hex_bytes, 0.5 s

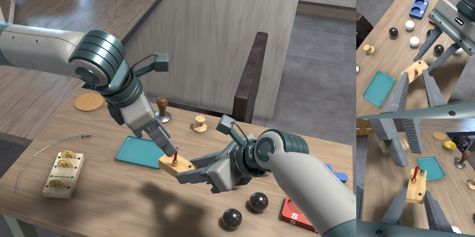R 26 649 553, -57 69 44, 61 1 79, 40. L -22 567 560, 40 90 16, 35 1 -94, 32. Camera 1572, 0 67 75, 100 0 0

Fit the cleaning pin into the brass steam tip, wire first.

5988019D77177CE8AFC4E82980A6148008008009AA
